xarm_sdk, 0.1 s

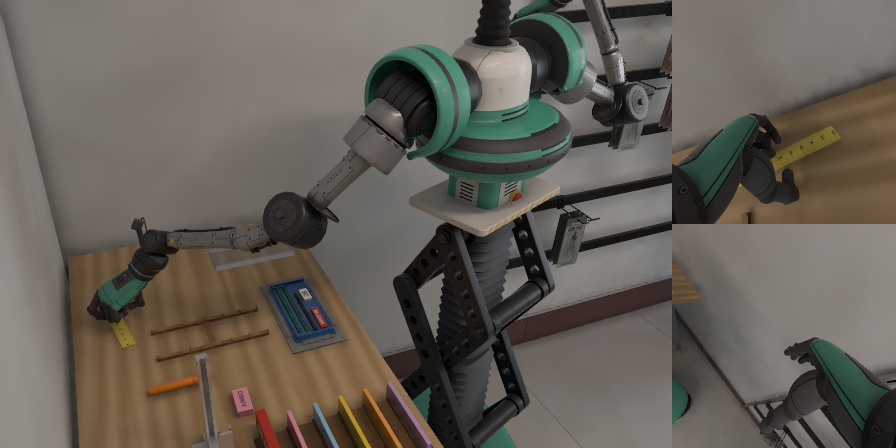R 174 -409 487, 0 0 -100, 100 0 0, 96, tips 15 -12 123, 21 106 124, 4 106 125, -13 107 122, -28 104 102. L 466 631 17, 23 -5 -97, -18 -98 1, 26, tips 16 -19 106, 16 -75 108, 7 -44 74, -10 -40 66, -22 -39 59. Base. Camera -685 1042 901, 63 -59 -50, -68 -73 1
right.set_servo_cartesian([174.3, -409.4, 487.0, -180.0, -0.1, 90.0])
right.set_gripper_position(850)
right.move_thumb(15.0, -12.1, 123.1)
right.move_index(21.1, 105.7, 124.2)
right.move_middle(4.0, 106.3, 125.3)
right.move_ring(-12.5, 106.7, 121.6)
right.move_little(-28.1, 104.4, 102.2)
left.set_servo_cartesian([465.9, 630.7, 17.2, 179.5, -13.4, -10.0])
left.set_gripper_position(231)
left.move_thumb(16.0, -18.5, 106.3)
left.move_index(16.2, -75.3, 107.7)
left.move_middle(6.5, -43.9, 73.8)
left.move_ring(-10.0, -40.1, 65.9)
left.move_little(-21.7, -39.4, 59.2)
base.move(0.0, 0.0, 0.0)

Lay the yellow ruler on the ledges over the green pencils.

right.set_servo_cartesian([174.3, -409.7, 486.9, -180.0, -0.1, 90.0])
right.move_thumb(14.9, -12.0, 123.1)
left.set_servo_cartesian([465.5, 632.9, 14.9, 179.5, -13.4, -10.5])
left.set_gripper_position(232)
left.move_thumb(16.1, -19.3, 106.8)
left.move_index(15.6, -75.2, 107.7)
left.move_middle(6.6, -44.0, 73.3)
left.move_ring(-10.0, -39.8, 65.5)
left.move_little(-21.5, -39.4, 59.3)
